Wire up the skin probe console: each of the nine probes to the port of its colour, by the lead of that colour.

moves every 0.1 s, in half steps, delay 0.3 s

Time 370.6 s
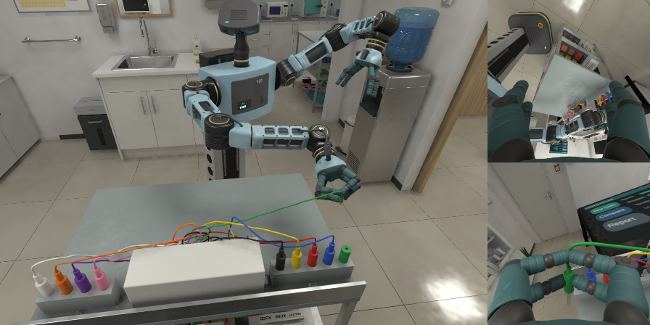C534 R568616376513525404404526494000t519496609i519506609m481511607r481489607e485596436 L605582491467591476558500418112t519566631i519434631m481434631r481566631e607555576

R503514475
hold
hold
R496500501500500500500
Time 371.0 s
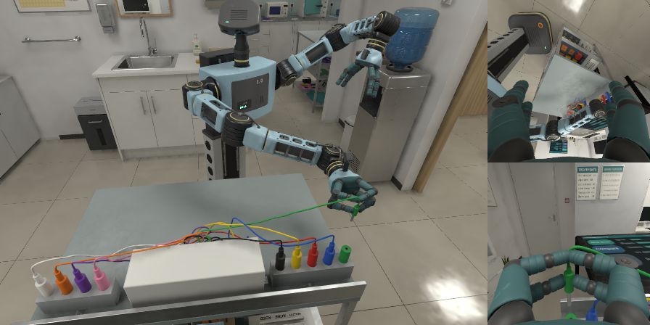C534 R574614366509501400400501491000t519496609i519506609m481511607r481489607e497599443 L606582492467591476558500418112t519566631i519434631m481434631r481566631e607555576

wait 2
R496500503
R496504503 L496504501
R496516503e507516505 L496516501e501518496
R496534503e507534505 L496534503e501536496
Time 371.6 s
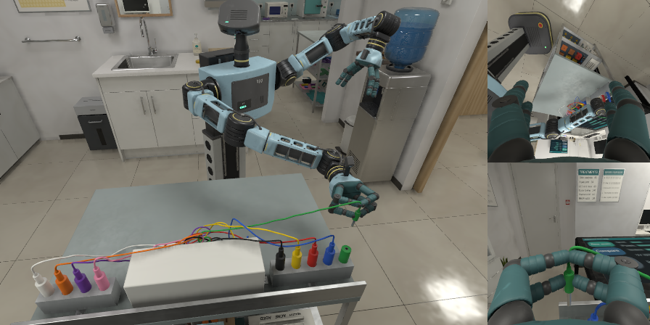C534 R574616364509499400400500491000t519496609i519506609m481511607r481489607e498600445 L605582492467591476558500418112t519566631i519434631m481434631r481566631e607555576

R498552502e507550505 L498552502e501552496
R498560500e507560505 L498560500e502558498
R496560501e507560505 L498560500e502558498
R496550501e505556503 L496552501e499552496
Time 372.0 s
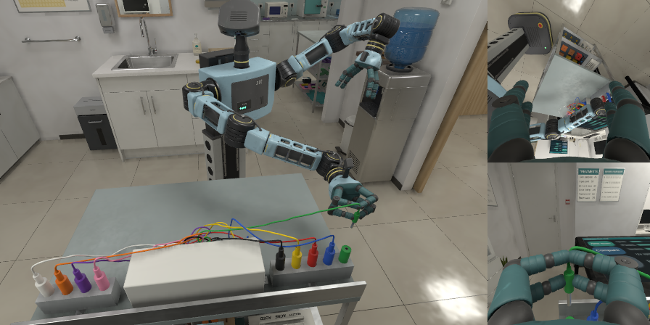C534 R574620364509499400400500491000t519496609i519506609m481511607r481489607e499604445 L605586492467591476558500418112t519566631i519434631m481434631r481566631e607560576

R496534503e502544502 L496534501e497542492
hold
hold
hold
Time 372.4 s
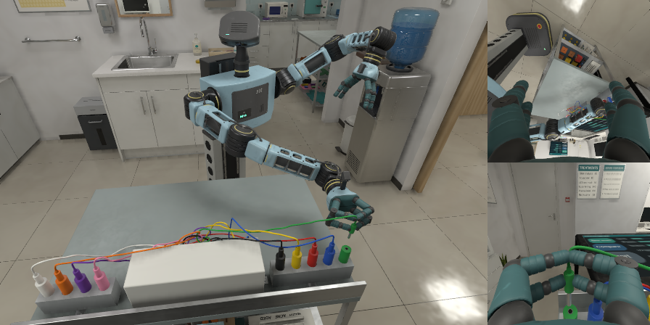C534 R574629364509499400400500491000t519496609i519506609m481511607r481489607e499612445 L605595492467591476558500418112t519566631i519434631m481434631r481566631e607567576

hold
hold
hold
R496498501 L496502503
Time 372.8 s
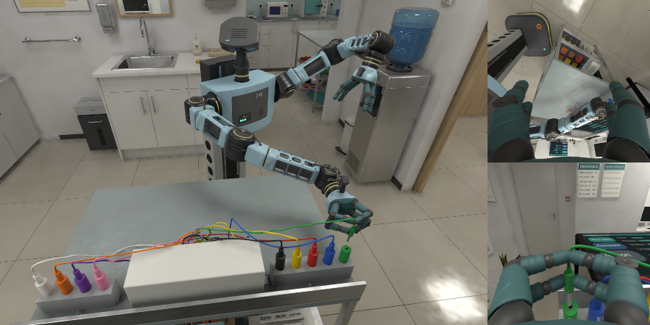C534 R574631364509500400400500491000t519496609i519506609m481511607r481489607e499615445 L605597492467591476558500418112t519566631i519434631m481434631r481566631e607570576

R496496501e502506500 L496510503e501510496
Re500512498 L496520503e501520496
Re497518496 L498530500e499532494
Re497520496 L498536500e499536494
Re497522496 L496536501e499538494
R494498501e498520498 L496532501e501534496
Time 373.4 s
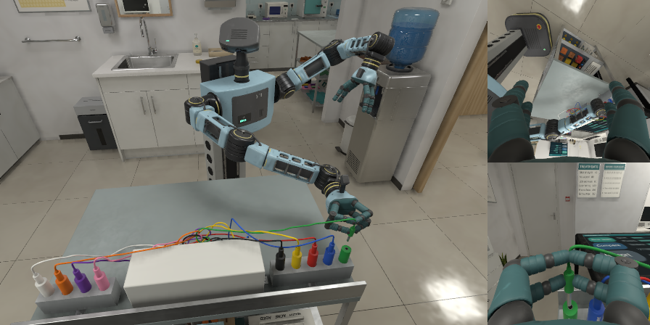C534 R574630364509500400400500491000t519496609i519506609m481511607r481489607e498616444 L605599492467591476558500418112t519566631i519434631m481434631r481566631e607573576

R496500503e500516500 L496524501e501526496
R496500503
hold
hold
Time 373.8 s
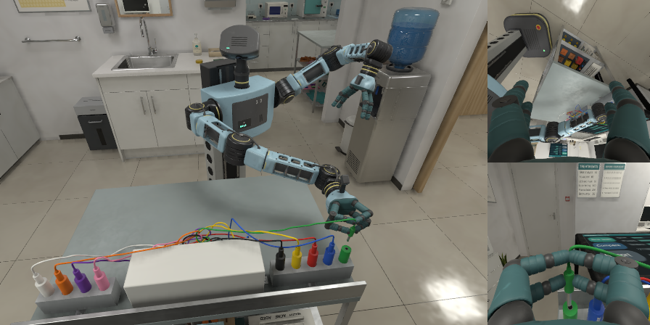C534 R574631364509500400400500491000t519496609i519506609m481511607r481489607e497619443 L605605492467591476558500418112t519566631i519434631m481434631r481566631e607579576

hold
R494508499488500500500
R494514499478500499500
R494520499480500499500
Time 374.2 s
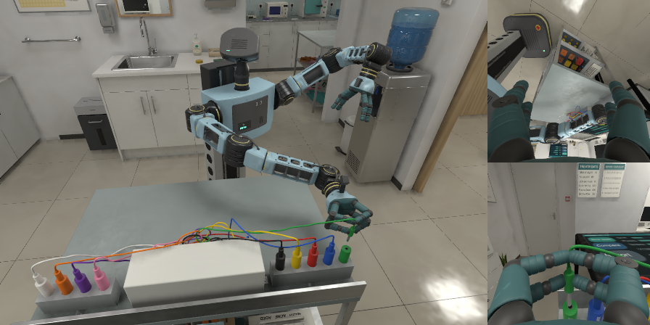C534 R574631364509500400400500491000t519496609i519506609m481511607r481489607e497619443 L605607492467591476558500418112t519566631i519434631m481434631r481566631e607580576

R496518501488500500500
R494516501
R496516503
R496516503
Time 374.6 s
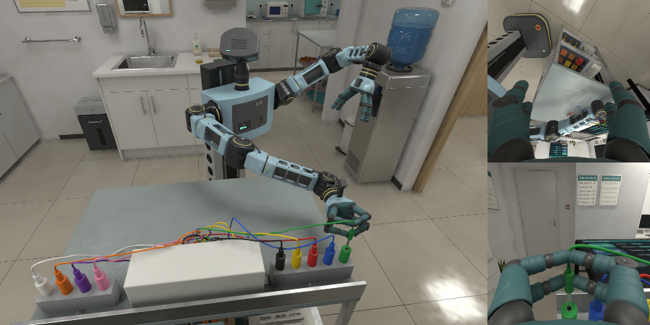C534 R574633364509490401400499491000t519496609i519506609m481511607r481489607e498622444 L605607491467591476558500418112t519566631i519434631m481434631r481566631e607580576

R496516503
hold
hold
R496500501
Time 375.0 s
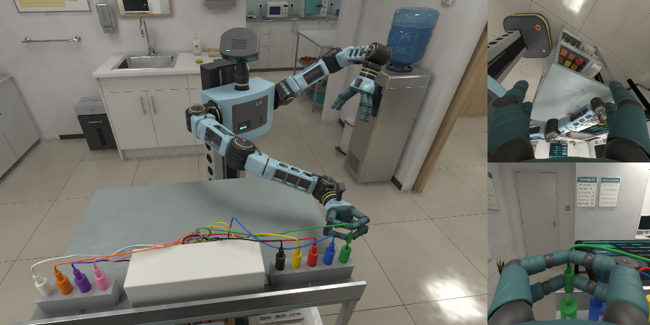C534 R574636364509489401400499491000t519496609i519506609m481511607r481489607e499624445 L605607492467591476558500418112t519566631i519434631m481434631r481566631e607580576

hold
hold
hold
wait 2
R494498501
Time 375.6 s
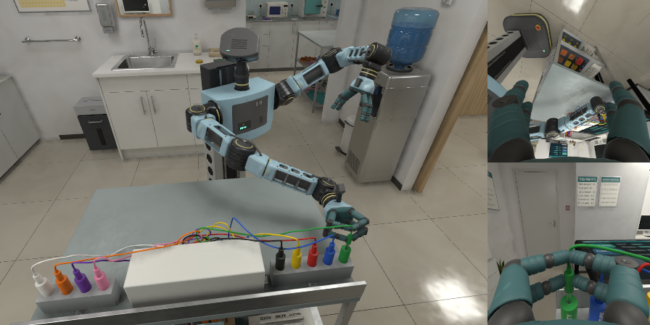C534 R574637364509489401400499491000t519496609i519506609m481511607r481489607e499625445 L605607492467591476558500418112t519566631i519434631m481434631r481566631e607580576

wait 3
R494506503
R494514503
R496522503
R496524501
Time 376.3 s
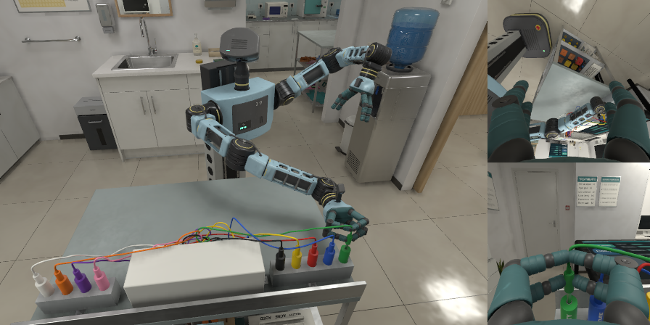C534 R574637364509489401400499491000t519496609i519506609m481511607r481489607e499625445 L605607492467591476558500418112t519566631i519434631m481434631r481566631e607580576

R496528501
R496526501
R496528501
R496530501
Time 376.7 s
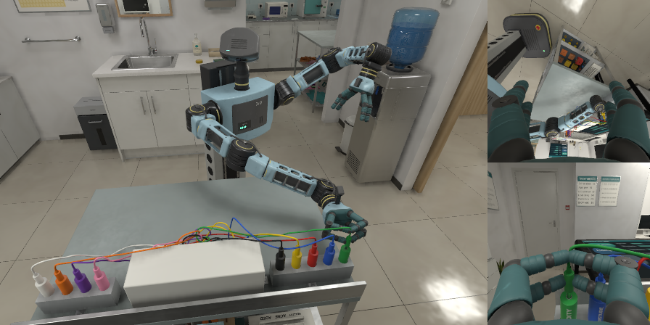C534 R574640364509489401400499491000t519496609i519506609m481511607r481489607e500626446 L605607492467591476558500418112t519566631i519434631m481434631r481566631e607580576

hold
R496512501
hold
hold
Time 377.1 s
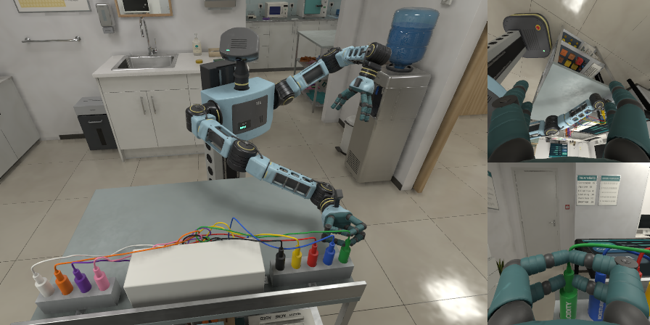C534 R574643364509489401400499491000t519496609i519506609m481511607r481489607e501628447 L605607492467591476558500418112t519566631i519434631m481434631r481566631e607580576

L498500498
hold
R496508501t500514485i500479476m500480480r500521479
R496504501t500504493i500490489m500489491r500511490
R496502501t500491499i500506498m500503500r500498499
Rt500486501i500513501m500508502r500492502
Rt500485502i500515502m500509502r500492502
